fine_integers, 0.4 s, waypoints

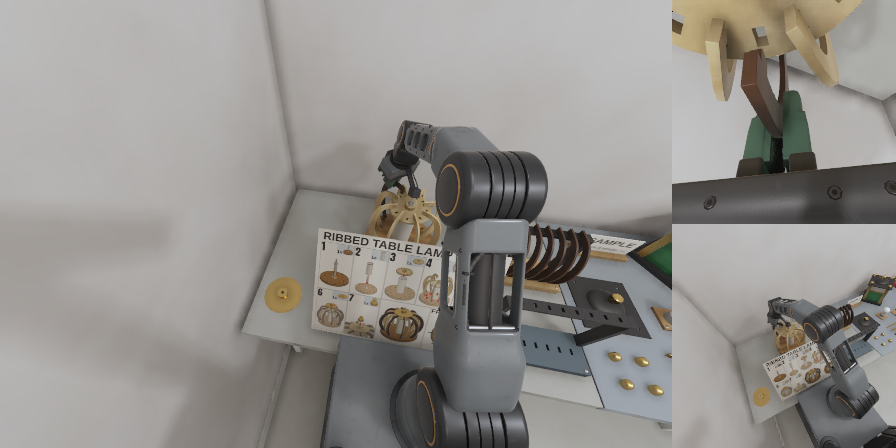R 624 113 198, 22 16 -96, -60 80 0, 5. Base. Camera 14 179 737, 61 10 -79, 17 -99 0
62390,11344,19758,-9077,27335,1184,453,0,0,0

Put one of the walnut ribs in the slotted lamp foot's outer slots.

62397,11373,17911,-9083,27337,1186,47,-92,-4,5
